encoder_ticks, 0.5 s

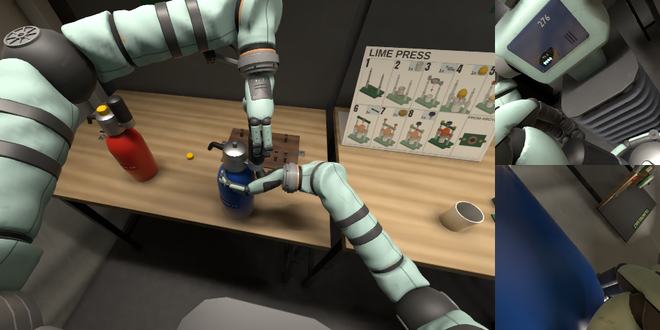R joints 37 13 -32 98 118 -63 -136, 430 122 173, 49 87 1, -87 49 0, 57, tips 11 3 105, 15 79 105, 2 66 106. L joints 102 46 -73 85 -82 121 47, 422 68 279, -4 1 -100, 92 39 -3, 43, tips 13 -12 104, 17 -67 105, 4 -67 105. Torso joints 221. Base. Head 12 43. Camera 150 18 558, 60 15 -78, 21 -98 -3
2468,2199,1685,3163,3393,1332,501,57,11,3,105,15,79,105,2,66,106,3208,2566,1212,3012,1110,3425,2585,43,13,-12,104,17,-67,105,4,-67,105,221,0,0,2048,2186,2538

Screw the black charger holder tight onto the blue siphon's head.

2466,2197,1687,3152,3399,1327,492,41,19,31,103,17,57,106,2,59,105,3129,2644,1310,3121,1151,3201,2998,30,13,-16,104,17,-59,105,4,-60,105,221,0,0,2048,2184,2538
